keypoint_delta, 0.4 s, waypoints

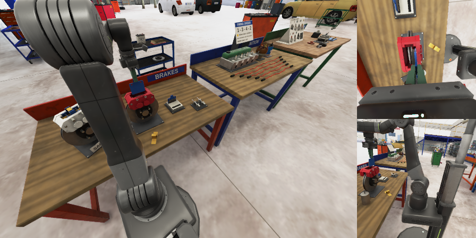R -241 334 614, 0 100 0, 55 0 -83, 4. Base. Head -36 47. Camera 713, 0 73 68, 100 0 0

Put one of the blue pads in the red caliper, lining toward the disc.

R500543505500501493495501501 B500500500 E501500
